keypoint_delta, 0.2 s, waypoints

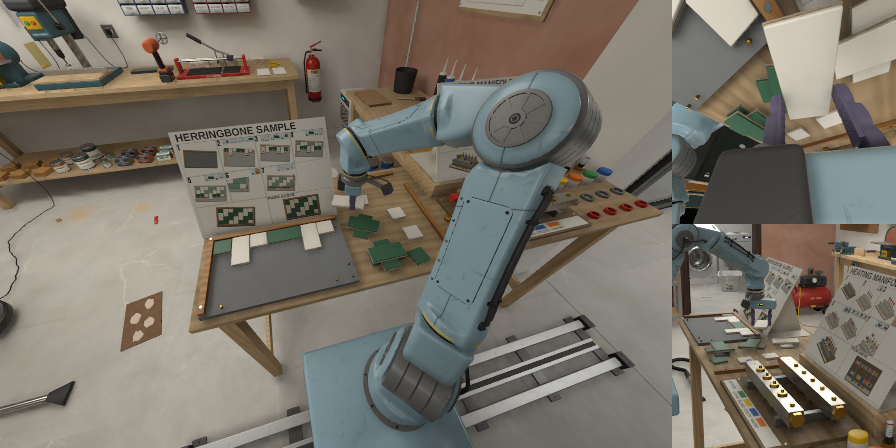R 49 447 492, 0 100 -2, 18 1 98, 48. Base. Head -15 47. Camera 533, 0 73 68, 100 0 0

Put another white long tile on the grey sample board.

R406498447478499509510503477 B500499500 E503502
